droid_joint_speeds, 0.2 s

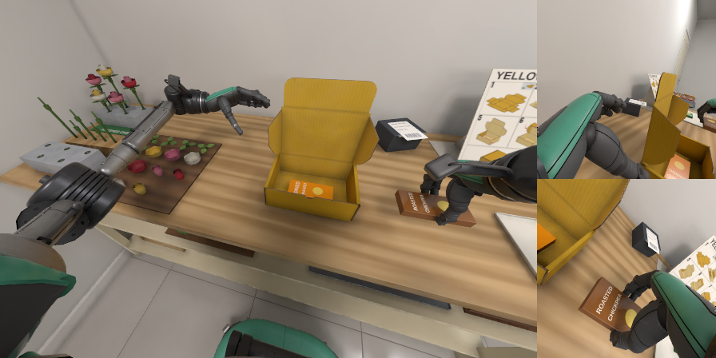R joints 98 78 -85 138 58 -81 60, 433 -246 964, -1 -13 -99, 100 -2 -1, 53, tips 15 12 124, 23 79 125, 6 80 125, -10 42 56, -22 42 51. L joints 65 42 -38 59 133 -74 -28, 607 191 1028, -25 -83 -50, -76 49 -43, 96, tips 15 12 123, 21 -106 124, 4 -106 126, -13 -107 122, -28 -103 103. Torso joints 224. Base. Camera 147 21 1275, 66 19 -72, 24 -97 -4

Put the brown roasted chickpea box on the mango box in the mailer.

[0.19, -0.91, -0.17, -0.09, -0.04, -0.44, 0.70, 0.60, 0.000, 0.000, 0.000, 0.000, 0.000, 0.000, 0.000, 0.000, 0.000, 0.000, 0.000, 0.000, 0.000, 0.000, 0.000, 0.00, 0.00, 0.00, 0.00, 0.00, 0.00, -0.01, 0.00, 0.000, 0.000, 0.000, 0.000, 0.000, 0.000, 0.000, 0.000, 0.000, 0.000, 0.000, 0.000, 0.000, 0.000, 0.000, 0.002, 0.000, 0.000, 0.00]
